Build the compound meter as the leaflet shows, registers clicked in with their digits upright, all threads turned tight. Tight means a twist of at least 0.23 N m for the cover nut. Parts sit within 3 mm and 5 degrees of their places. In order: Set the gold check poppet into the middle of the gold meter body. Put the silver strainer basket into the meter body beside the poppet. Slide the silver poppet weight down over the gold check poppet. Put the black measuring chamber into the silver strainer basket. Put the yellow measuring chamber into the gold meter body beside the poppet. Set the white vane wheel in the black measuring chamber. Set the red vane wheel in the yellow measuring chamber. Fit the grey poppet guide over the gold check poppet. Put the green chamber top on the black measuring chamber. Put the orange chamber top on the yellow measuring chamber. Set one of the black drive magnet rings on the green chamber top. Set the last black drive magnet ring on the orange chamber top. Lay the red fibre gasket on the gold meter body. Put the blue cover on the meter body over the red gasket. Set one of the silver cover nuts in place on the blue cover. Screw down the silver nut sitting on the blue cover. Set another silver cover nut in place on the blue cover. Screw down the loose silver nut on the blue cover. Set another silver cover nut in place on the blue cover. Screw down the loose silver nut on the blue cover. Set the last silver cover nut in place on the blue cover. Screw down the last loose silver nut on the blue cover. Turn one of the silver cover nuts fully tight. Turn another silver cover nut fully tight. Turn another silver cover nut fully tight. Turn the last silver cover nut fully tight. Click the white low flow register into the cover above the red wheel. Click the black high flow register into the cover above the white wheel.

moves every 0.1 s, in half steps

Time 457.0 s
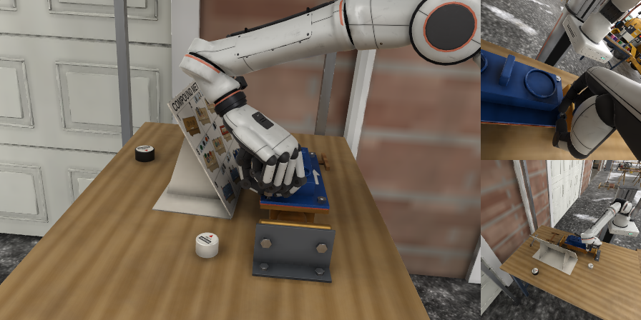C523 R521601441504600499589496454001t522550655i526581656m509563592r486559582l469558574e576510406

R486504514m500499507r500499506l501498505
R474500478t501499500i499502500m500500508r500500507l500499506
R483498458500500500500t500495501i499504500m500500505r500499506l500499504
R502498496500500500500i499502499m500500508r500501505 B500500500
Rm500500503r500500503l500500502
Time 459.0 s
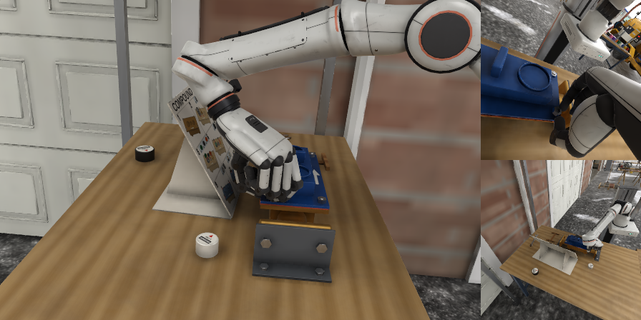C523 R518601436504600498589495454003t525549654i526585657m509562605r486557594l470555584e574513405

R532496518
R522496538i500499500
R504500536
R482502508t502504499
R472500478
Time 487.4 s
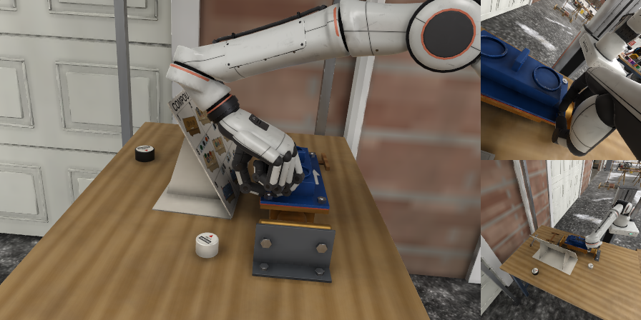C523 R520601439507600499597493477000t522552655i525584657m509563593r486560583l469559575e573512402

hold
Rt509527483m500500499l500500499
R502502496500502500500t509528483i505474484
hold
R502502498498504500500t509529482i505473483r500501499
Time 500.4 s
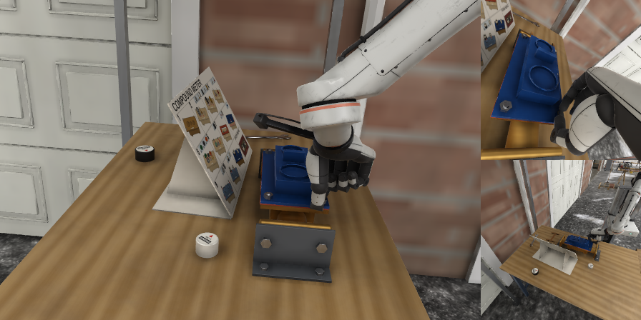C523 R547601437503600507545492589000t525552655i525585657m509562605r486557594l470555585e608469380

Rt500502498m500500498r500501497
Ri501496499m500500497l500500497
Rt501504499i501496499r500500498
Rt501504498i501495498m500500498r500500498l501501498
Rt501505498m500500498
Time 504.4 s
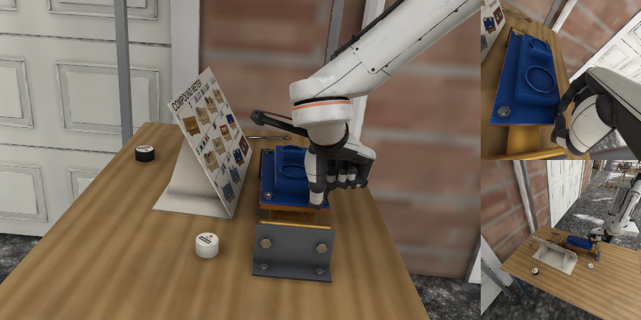C523 R547601437503600507553492585000t524552655i525584657m510563593r486560583l469558575e606470381

R502500500500502498500t505526485i503475485r500500499
hold
R502502500500502500500t505527483i506475484
hold
R502502500500502500500t505528483i504474483m500500499r500501499l500500499
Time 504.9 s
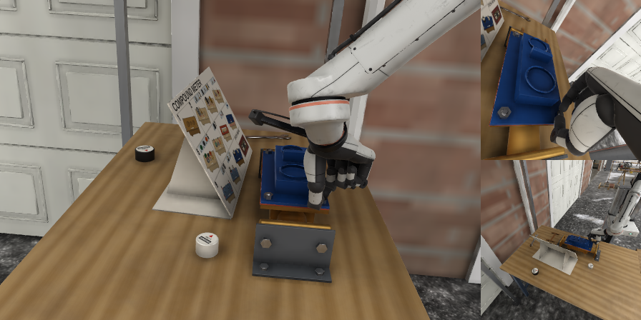C523 R547601437504600507554492584000t525552655i525584657m510563592r486560582l470559575e606471381

hold
R502500500500502500500t505529482i506473482
hold
Rt505530481i506472481m500501499r499500499
R502500500500502500500
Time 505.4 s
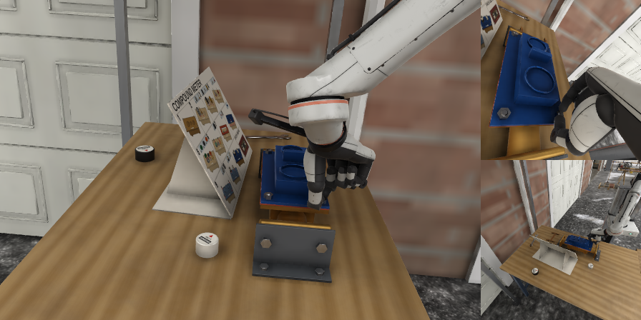C523 R547601437504600507555492583000t525552655i526584657m510563591r486560581l469558574e605471381

R502500500500508500500
R502500500500516500500t506531480i506471480m500500499r500501499l500501499
R502500500500520500500
R502500500500522500500t506532479i506470479r500501499
R502500500500524500500
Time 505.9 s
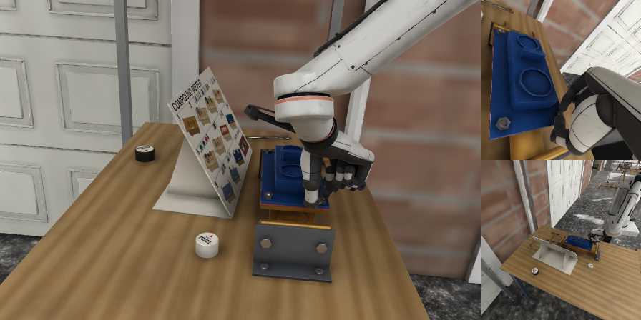C523 R547601437505600506568492573000t525552655i526584657m510564590r486561580l469559573e602473383

R502500500500524500500t506533478i506469479m500500499r500500499
R502500500500524500500
R502500500500522500500
R502500498500518500500
hold
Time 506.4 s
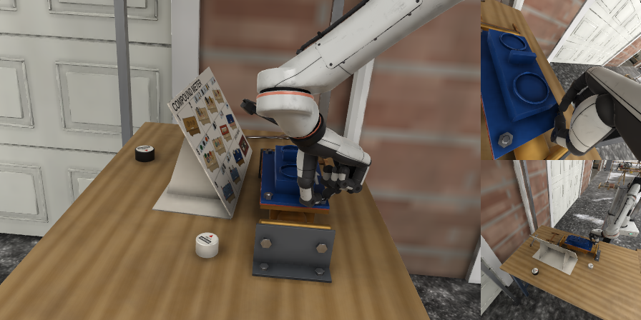C523 R547601437506600505581492559000t524552655i526584657m510564589r486561580l469559573e598476385

hold
R502502498500510500500
R502500500500522500500
R502500498500526500500
R502502498500526500500
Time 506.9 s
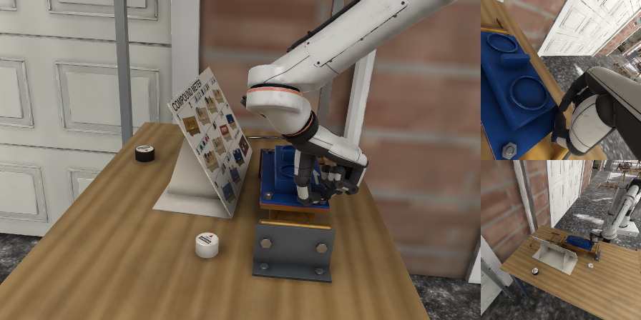C523 R547601437507600504588492548000t523552655i526584657m510564589r486561580l469559573e595478387

R502500498500524500500
R502500498500526500500
R504500498500526500500
R502500496500526500500
R502500496500526500500
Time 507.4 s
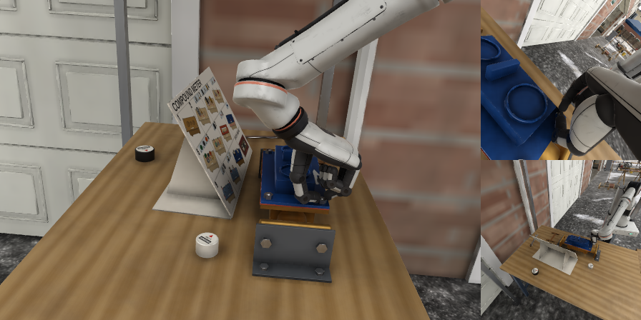C523 R547601437508600502597492524000t522552655i526584657m510564589r486561580l469559573e592482391

R504500496500524502500
R504500496500514502500
R504500496500506500500
Rt509533478
hold
hold
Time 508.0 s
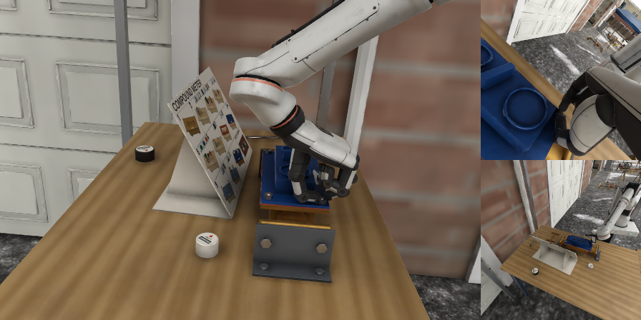C523 R547601437508600502598492516000t522552655i526584657m510564589r486561580l469559573e591484392

R504500496500510500500
R502500496500518500500
R502500496500520500500
R502500496500518502500
R504500496500512502500t510533478
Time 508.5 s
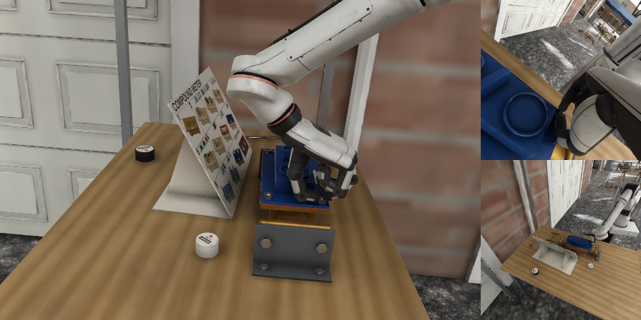C523 R547601437508600501600492504000t522553655i526584657m510564589r486561580l469559573e590486395

hold
hold
Rt506518491i503483491
Rt499500500i500499500
R504498496t500499500i500501500
R502498498t499498500i499502500
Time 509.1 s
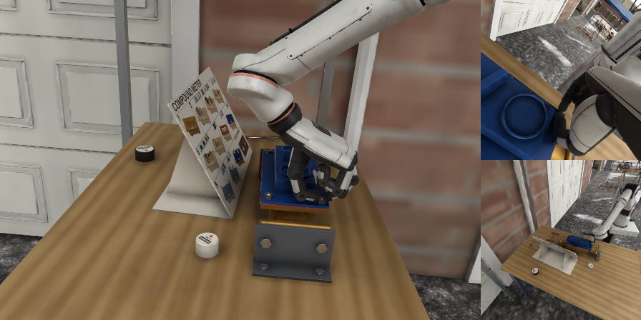C523 R547601436508600501600492502001t523552655i527584657m510564589r486561580l469559573e590486395

R502498500500502500500t499497500i499503500
R502496500t499497500i499504500
R502490500t501492500i499507500m500499506r500497504l501498503
R502484498i499505499m500498510r500496505l500498504
R500482488500500504500m499498512r500496506l501497508
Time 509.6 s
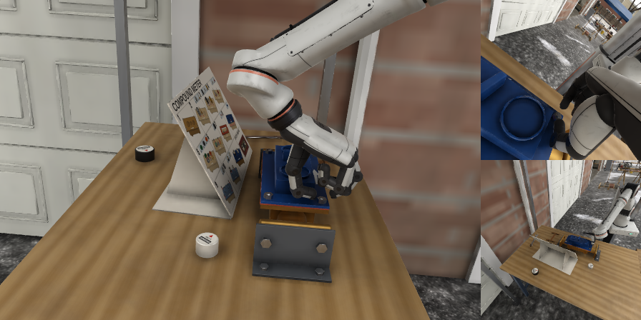C523 R547599436508600500600492501012t523544655i525592657m510562597r486558584l469557576e590485395

R498484478500500508500t501498499i499500499m499500509r500499508l501499504
R500488482m499500506
Rr500501505l501500502
Rt501500500m500500502r500500503
Rr500500503l500500502
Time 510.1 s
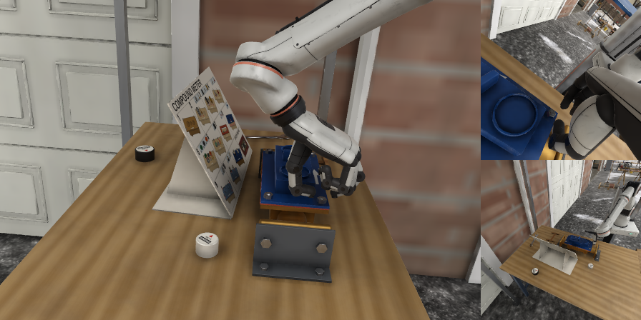C523 R546597433504600501600496501013t524542654i524592656m509561604r486557592l470556581e593482393

R506496500500498500500l500500503
R520490502500490502500
R536482506498480506500
R546484507498472506500l501499501
R548488507500468504500
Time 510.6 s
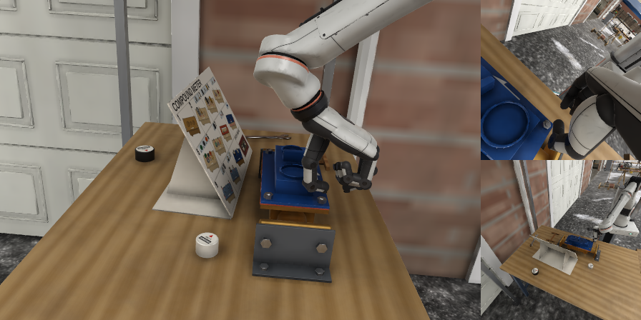C523 R554595435501600500598499518013t524542654i524592656m509561605r486557594l470556584e600476390

R544494505500466502500
R542496505500464500500
R540498505502466500500
R540498505502466498500
R542500505500466498500
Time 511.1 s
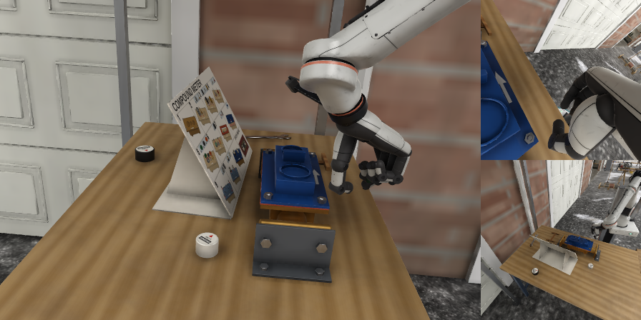C523 R565594437500600500587500549013t524542654i524592656m509561605r486557594l470555584e613468384

R542500507500468498500
R544502507502468500500
R546506507502468500500
R540510505500476500500
R528512506500484498500
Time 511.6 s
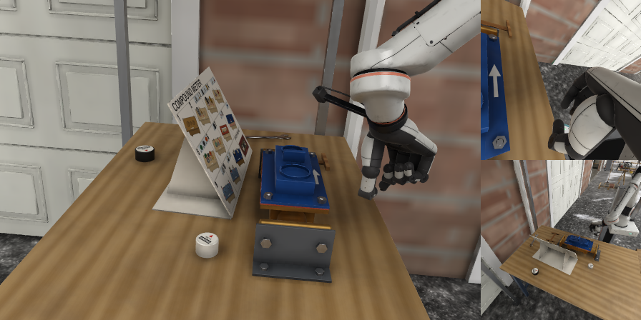C523 R576596439499600499570501571013t524542654i524592656m509561605r486557594l470555584e626463380

R514508502502492498500
hold
hold
R500500500
hold
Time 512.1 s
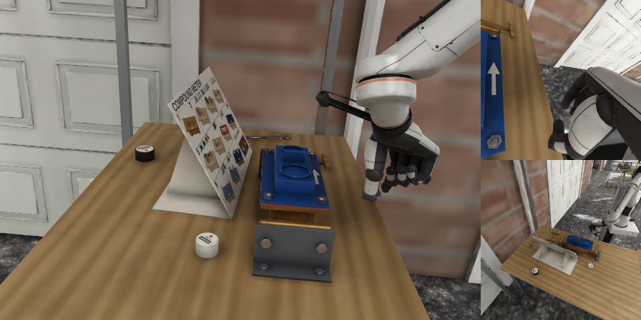C523 R577597439500600500569500573013t524542654i524592656m509561605r486557594l470555584e626462379

hold
B496502500
B486507500
B472513500
B460519500
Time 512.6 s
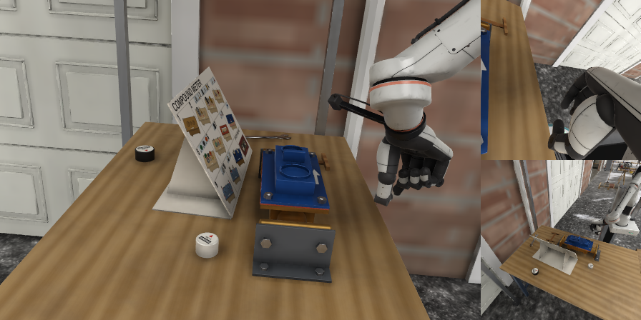C523 R585597436501600500569499572013t525542654i524592656m509561605r486557594l470555584e632463378

B453522500
B452523500
B457521500
B466517500
B479510500
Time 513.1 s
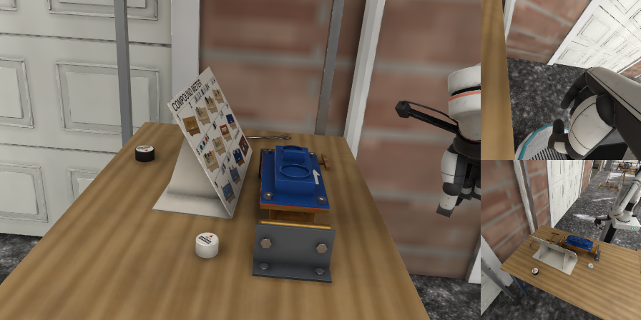C523 R608597429500600501569500572013t524542654i524592656m509561605r486557594l470555584e657462369

hold
hold
hold
hold
hold
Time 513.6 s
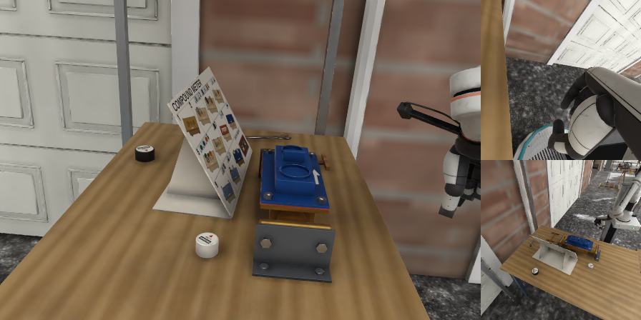C523 R610597428500600500569500573013t524542654i524592656m509561605r486557594l470555584e659463369

R494478510500492500500
R480458524500484500500
R463458546500476500500
R449476567500468500500
R445490573500464500500
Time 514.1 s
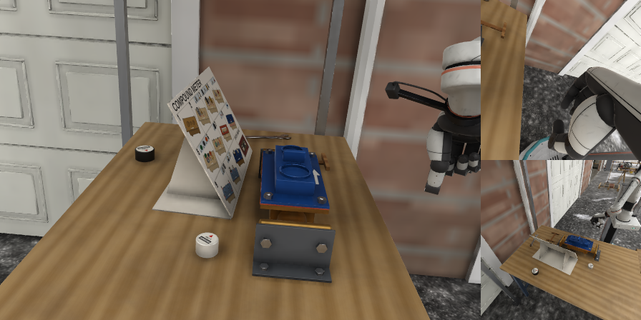C523 R601590440500600500552500585013t525542654i524592656m509561605r486557594l470555584e661462370

R447496569500462500500
R451498563502462502500
R453500559502462502500
R455500555502462502500
R457498555502462502500
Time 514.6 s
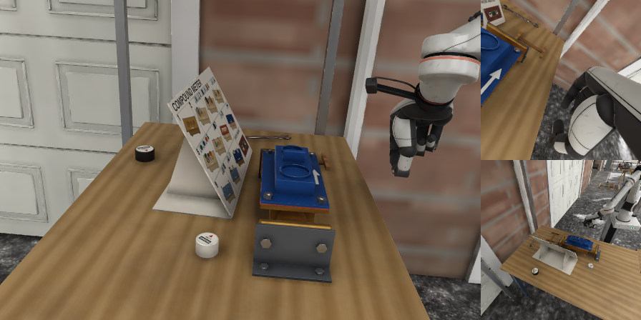C523 R587589457501600499518501598013t525542654i524592656m509561605r486557594l470555584e656465376

R457498555502462504500
R457500553502462504500
R457500555502462502500
R459498555502462502500
R457498555502462502500
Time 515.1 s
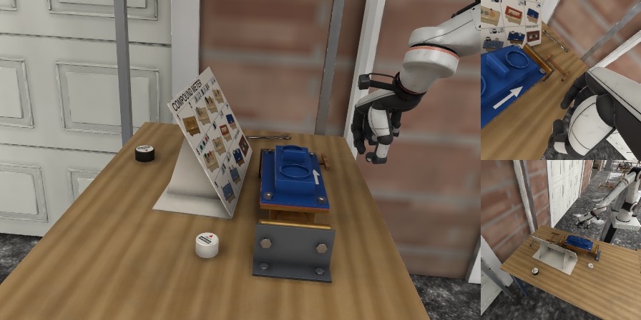C523 R575589472501600499482501598013t524542654i524592656m509561605r486557594l470555584e652468383

R457498555500462504500
R459498553500466504500
R461498553502468504500
R463500546502472502500
R465500544502474502500
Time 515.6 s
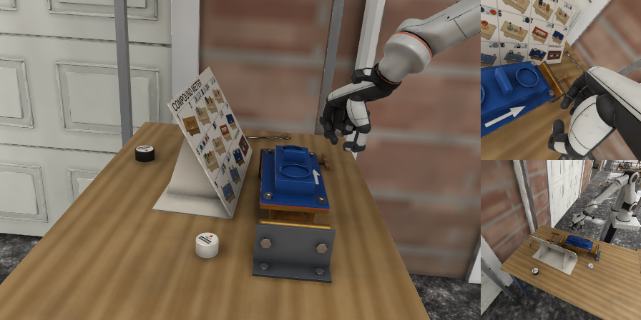C523 R564590486502600499453501588013t525542654i524592656m509561605r486557594l470555584e647474394

R465500544502476504500
R465504546500478504500
R465516544500478502500
R467528540500480502500
R478536526502486504500
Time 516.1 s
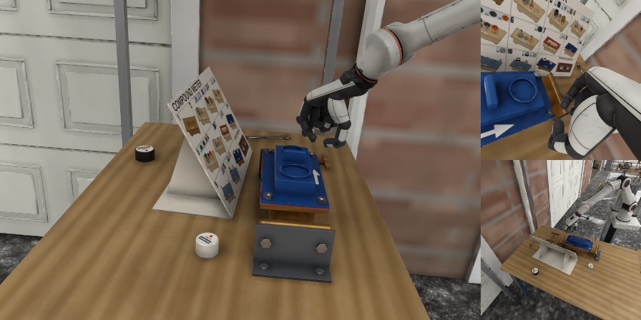C523 R555594499501600499436501577013t525542654i524592656m509561605r486557594l470555584e641483405

R490534510502492504500
R498520500
R502508498500498502500
hold
hold
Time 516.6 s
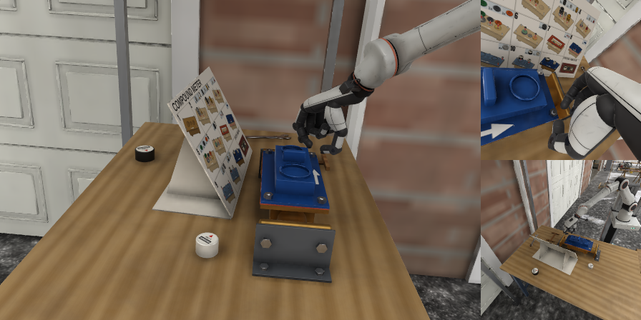C523 R554598500500600500434500575013t525542654i524592656m509561605r486557594l470555584e639486408

R500498498502488504500
R500498498506476506500
R502498500506472506500
R500496502502468504500
R498498502498464502500
